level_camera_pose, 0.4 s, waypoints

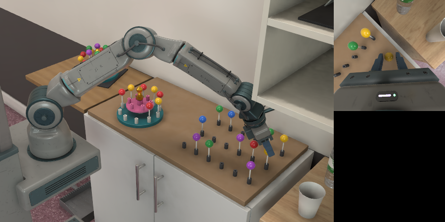R 337 870 1164, 44 90 6, 12 0 -99, 36. Base. Camera 976, 1 53 85, 100 -1 0
R584717541544590506512500401036 B500500500

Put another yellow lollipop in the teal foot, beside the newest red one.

R584720541544590505512500401036
